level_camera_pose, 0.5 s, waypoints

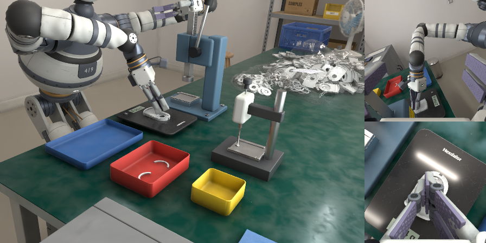R -42 375 947, 48 88 1, 0 1 -100, 0. L -49 93 1142, -68 8 -73, -67 32 66, 120. Camera 424, 3 41 91, 100 -7 0
R489594487548588501500501400000 L488523536432508427433532566120

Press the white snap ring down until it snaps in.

R489593487547588502500502400000 L488523535
